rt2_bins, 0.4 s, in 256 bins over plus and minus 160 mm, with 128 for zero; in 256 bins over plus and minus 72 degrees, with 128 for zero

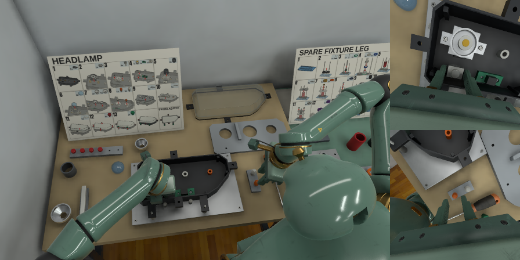R 372 -59 84, 10 15 -98, 86 -50 1, 30. L 450 262 34, 16 -4 -99, -24 -97 0, 42. Base. Camera 89 314 902, 52 -24 -82, -37 -93 4

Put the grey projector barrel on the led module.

0 128 128 128 128 128 128 186 128 128 130 128 128 128 144 128 128 128
